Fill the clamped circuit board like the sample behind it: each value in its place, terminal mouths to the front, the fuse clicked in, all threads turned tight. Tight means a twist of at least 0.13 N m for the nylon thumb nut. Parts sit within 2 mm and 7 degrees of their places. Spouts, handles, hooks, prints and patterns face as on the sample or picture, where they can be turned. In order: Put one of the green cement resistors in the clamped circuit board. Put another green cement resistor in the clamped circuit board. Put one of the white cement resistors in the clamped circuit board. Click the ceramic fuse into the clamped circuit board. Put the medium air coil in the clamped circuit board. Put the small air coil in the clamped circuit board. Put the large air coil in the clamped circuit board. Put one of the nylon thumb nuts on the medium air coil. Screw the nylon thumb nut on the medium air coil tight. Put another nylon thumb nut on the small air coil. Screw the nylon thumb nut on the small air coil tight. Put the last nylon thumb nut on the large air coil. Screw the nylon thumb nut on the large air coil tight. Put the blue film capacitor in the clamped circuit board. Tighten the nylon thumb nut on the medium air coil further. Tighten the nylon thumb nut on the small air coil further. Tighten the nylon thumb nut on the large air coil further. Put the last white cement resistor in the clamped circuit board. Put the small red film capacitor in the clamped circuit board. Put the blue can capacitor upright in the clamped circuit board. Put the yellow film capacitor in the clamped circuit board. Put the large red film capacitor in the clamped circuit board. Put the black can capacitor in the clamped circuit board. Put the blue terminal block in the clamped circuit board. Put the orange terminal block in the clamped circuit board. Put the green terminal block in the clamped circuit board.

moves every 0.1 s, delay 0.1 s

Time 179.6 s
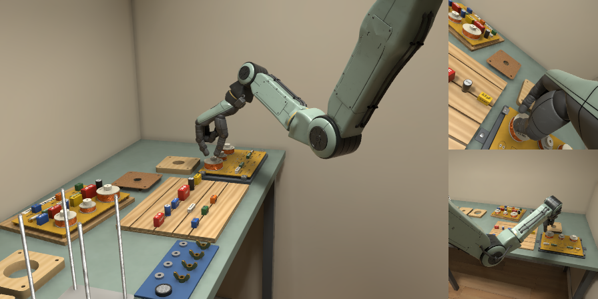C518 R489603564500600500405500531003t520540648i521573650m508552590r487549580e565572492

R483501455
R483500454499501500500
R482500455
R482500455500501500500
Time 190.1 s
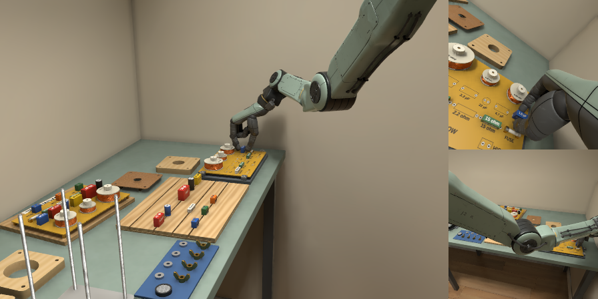C518 R517614617497600501407497538005t519539649i521574651m508552583r487548578e570550527

R500495500m500500503
R500486499m500500503
R500478499m500500503
R500473500m500500503
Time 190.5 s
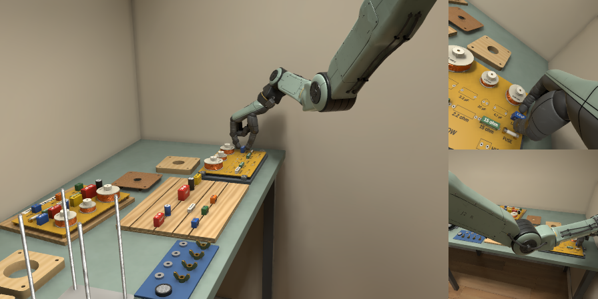C518 R517610617497600501407497538005t519539649i521574651m508552587r487548579e571551526

R500478500m500501502
R500490500
hold
hold
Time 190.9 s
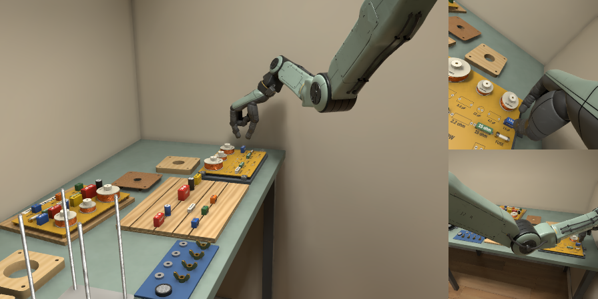C518 R517603617497600501407497538005t519539649i521574651m508552589r487548579e570551526

Rt500498500i500502500
Rt500488502i499515502
Rt499470503i498533502
Rt500458500i499543498
Rt500461497i500534496
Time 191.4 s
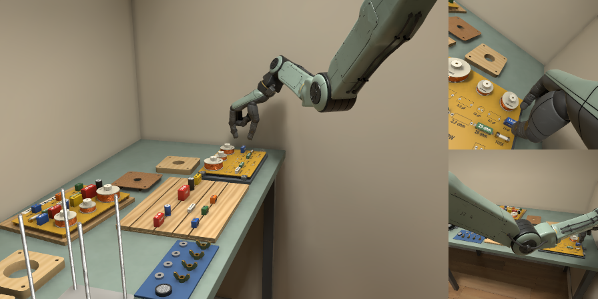C518 R517603617497600501407497538038t519518652i519599653m508553590r487548579e570551527

Ri501519496
hold
hold
hold
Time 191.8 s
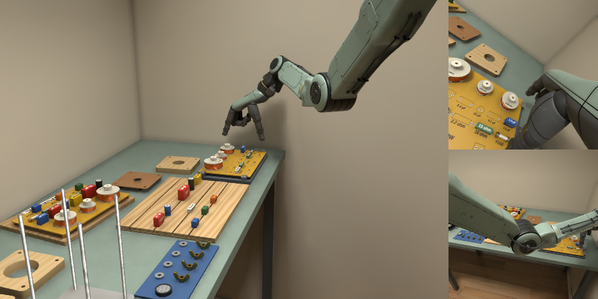C518 R517603617497600501407497538081t519488648i520625648m508553590r487548579e570551527

R499500500t500507501i499497501
Rt500511501i499494501
R498500500500499500500t500513501i499491501
R498500500t500511500i500490500
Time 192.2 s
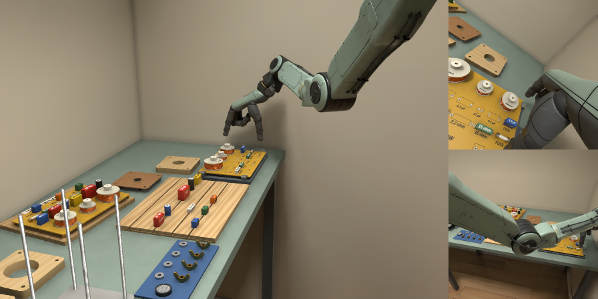C518 R517603617497600500407497537068t519498649i519617650m508553590r487548579e570550527

R497500500t500511500i500490500
R497500500500499501500t500510499i500490500
R497500499t500510495i500490499
R497501499t501511487i500490493
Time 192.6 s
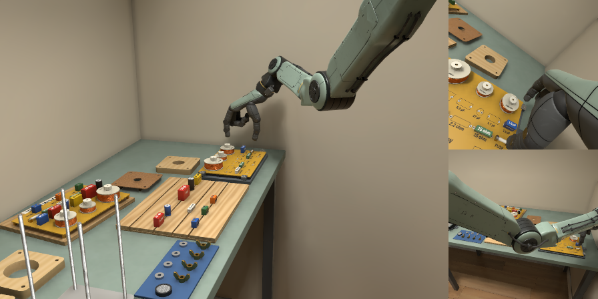C518 R515603617496600500407497536047t519512647i519604650m508553589r487548579e570550527

R496501499501499500500t502511482i501490487
R495501500t502506487i503491484
R495501500500499500500t502505492i503491487
R495501500t501507497i502491493
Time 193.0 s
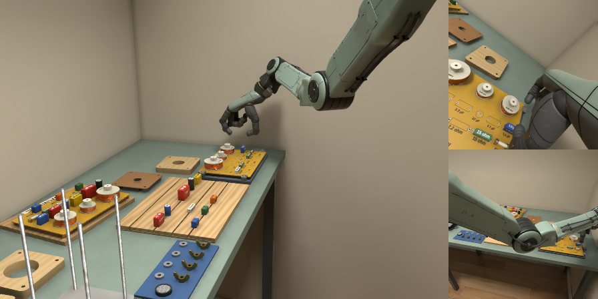C518 R514604617496600501406496535030t522522631i521591634m508553590r487548579e569550527

R495501499t500505498i501491498
R495500499500499501500t500504500i500497500
R494500500t500503500
R494501500500499500500t500503499i501493498m500500499r500500499
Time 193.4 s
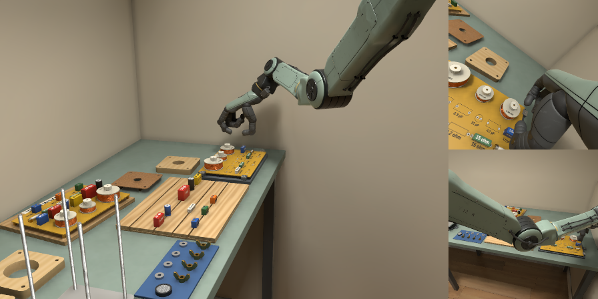C518 R511604616496600501406496534020t522529629i523583630m508553589r487548579e568548528

R494502499t500499500i500499500m499500500r500500501
R493501500501499500500t500501500i500499500
R493500500t501505499i501496499m500500499r499500500
R494500499t501514496i502487495m501500496r500500496
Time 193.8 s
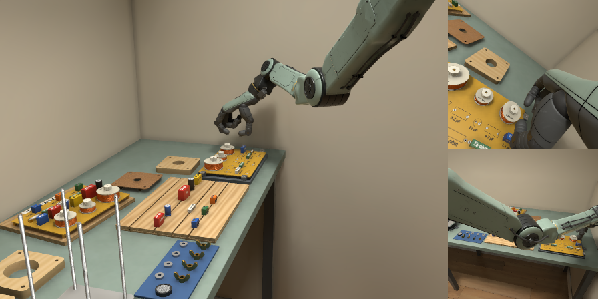C518 R508605616496600501405496532015t522531628i523580630m507552589r487548580e566547528

R495501499500499501500t500499500i500500501m500500501r499500500
R495501500t500496501i499506502m500500502r500500501
R496501500
R496501499500499500500
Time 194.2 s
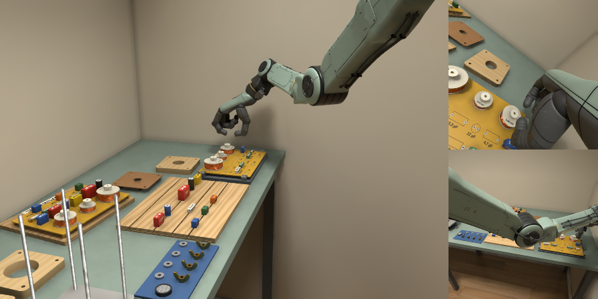C518 R506605616495600501405495532014t523533628i523579630m508552589r486548579e566547529

R496501499
R497500500
R497500500500499500500
R497500500
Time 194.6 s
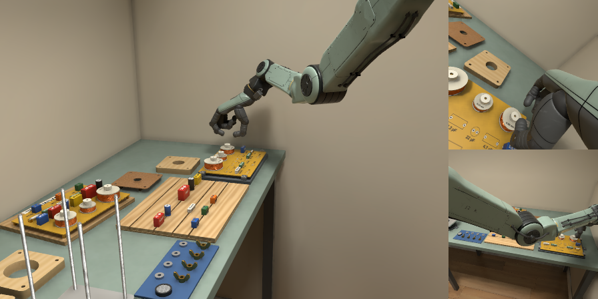C518 R504605616495600501405495530016t523532628i523581630m508552589r486549579e565546530

R497500500
R498500499501499501500
R498500499
hold
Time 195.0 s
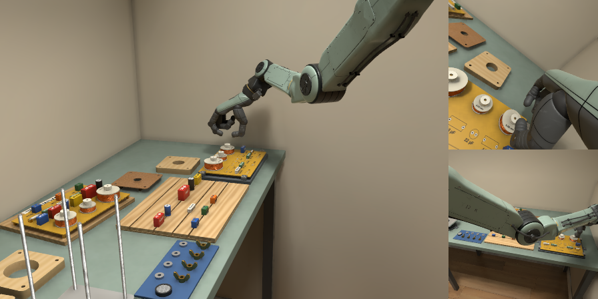C518 R503605616494600502404494529016t523532628i523581630m508552589r486549579e564545530

R499500500
hold
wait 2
R500504500
R500510500
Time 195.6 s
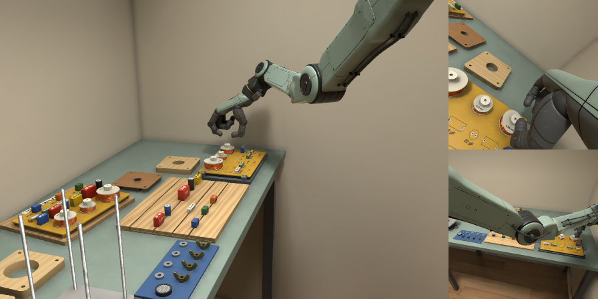C518 R503606616494600502404494529016t523532628i523581630m508552589r486549579e564545530

R500515500
R500518500
R500516500
R500512500
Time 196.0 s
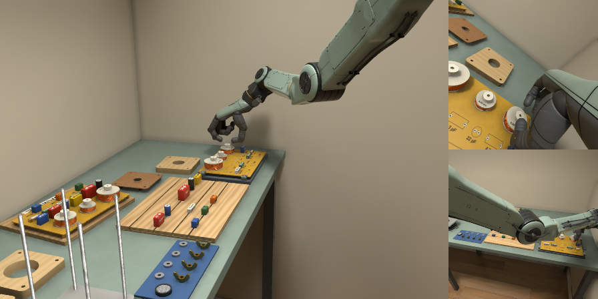C518 R503613616494600502404494529016t523532628i523581630m508552589r486549579e564544531

R500506499500499500500
hold
hold
Rt500501500i500499500
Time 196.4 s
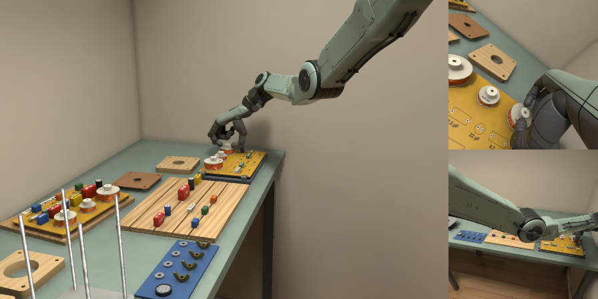C518 R503615616494600502404494528016t523532628i523581630m508552589r486549579e564543531

Rt499504500i500496500
hold
Rt500504500i501495500
Ri500495500
Ri500495500
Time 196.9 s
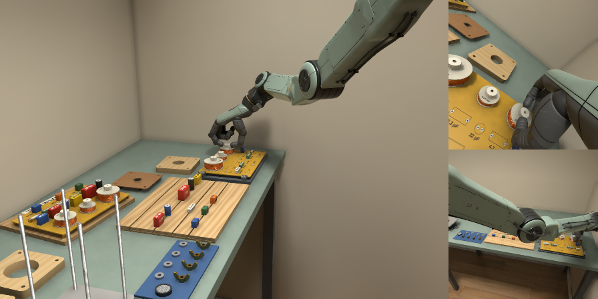C518 R503615616494600502404494528009t522536628i524576630m508552589r486549579e564543531

Rt500497500i500495500
R500500500t500499500i500499500
Rt501503499i501497498m500500498r500500498
Rt500508497i501494496m500500496r500500496
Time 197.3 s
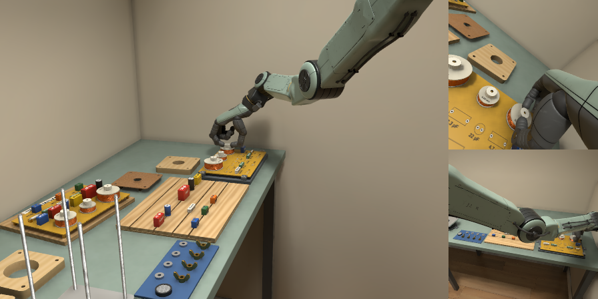C518 R503615616494600502404494528009t522535628i524573631m508552589r486549579e564543531

Rt500508497i501493496
Rt500508498i501492497m500500496r500500497
Rt501507498m500500496r500500497
Rm500500496r500500497
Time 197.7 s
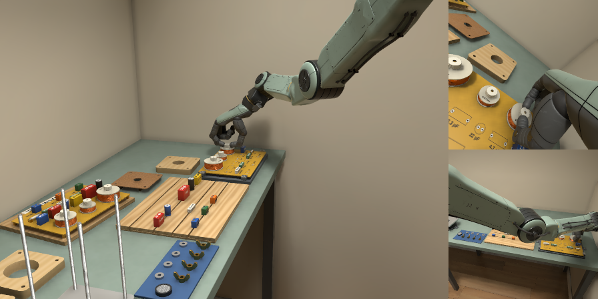C518 R503615616494600502404494528005t522537628i524572630m508553584r486549575e564543531

Rm500500496r500501497
R501500500500502500500t501510496i502490495m500500496r500501497
R501500500500508500500t502518491i504482490r500501497
R501501500500515500500t503524487i505477486m500501497
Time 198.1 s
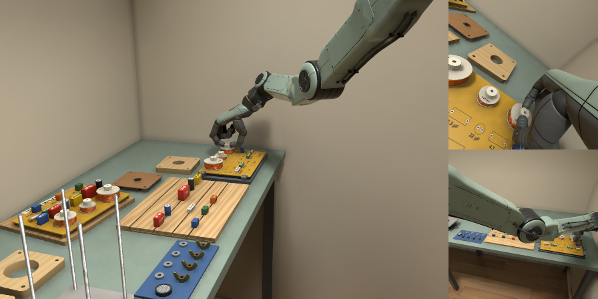C518 R503615616494600502405494531005t522538628i524572630m508553579r486550571e564546529

R501501500500518500500t503524487r500501498
R501501500500518500500t503525487i505476485m500501498
R501501500500518500500r500501498
R501500500500518500500r500501499
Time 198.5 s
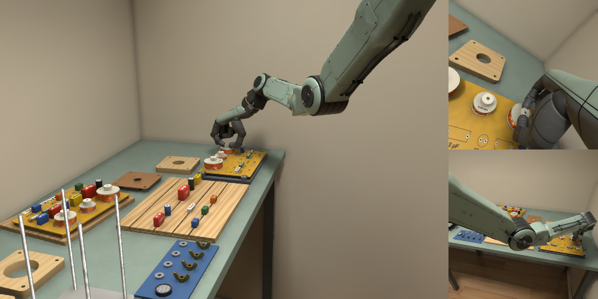C518 R503615616494600503415493552005t522539627i524572630m508554577r486551569e564553522

R501500500500518499500
R501500500500518499500
R501500500500518499500
R502500500499518500500
